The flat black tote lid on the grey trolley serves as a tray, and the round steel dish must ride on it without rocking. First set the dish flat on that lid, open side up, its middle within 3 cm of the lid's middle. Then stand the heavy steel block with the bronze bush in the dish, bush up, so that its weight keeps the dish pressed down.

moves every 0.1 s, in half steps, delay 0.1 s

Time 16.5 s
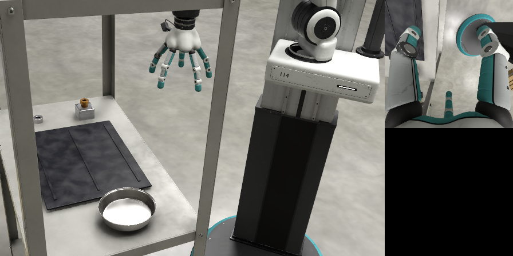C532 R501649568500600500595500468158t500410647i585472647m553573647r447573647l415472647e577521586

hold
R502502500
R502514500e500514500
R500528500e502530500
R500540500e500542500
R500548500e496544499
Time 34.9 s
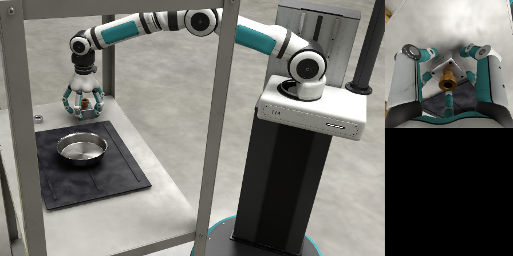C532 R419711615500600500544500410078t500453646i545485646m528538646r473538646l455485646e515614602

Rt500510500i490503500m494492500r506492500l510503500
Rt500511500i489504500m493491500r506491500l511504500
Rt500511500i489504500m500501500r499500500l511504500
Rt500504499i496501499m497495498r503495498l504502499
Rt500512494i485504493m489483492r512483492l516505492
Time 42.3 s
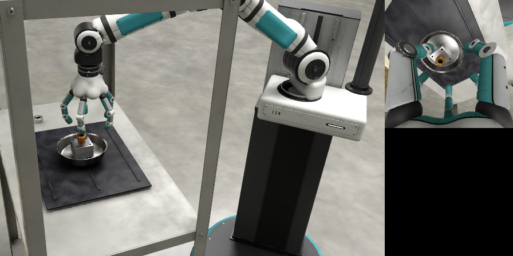C532 R438681547500600500544500410100t500442646i555482646m534547646r466547646l445482646e531586572

hold
R503496503
hold
hold
R502498502
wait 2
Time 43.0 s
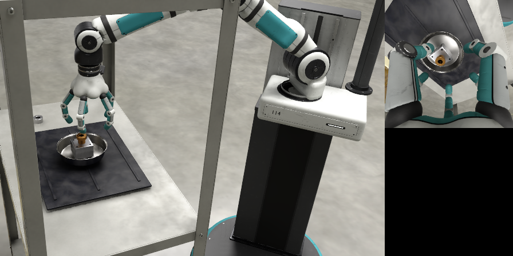C532 R437681547500600500544500410100t500442646i555482646m534547646r466547646l445482646e531586572

hold
hold
hold
hold
hold
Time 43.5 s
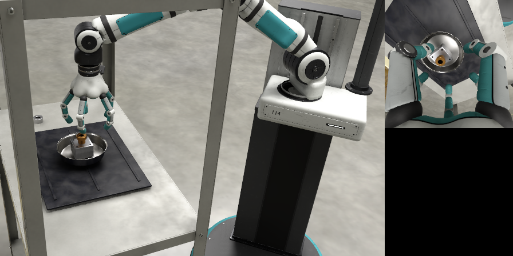C532 R437681547500600500544500410100t500442646i555482646m534547646r466547646l445482646e531586572

done
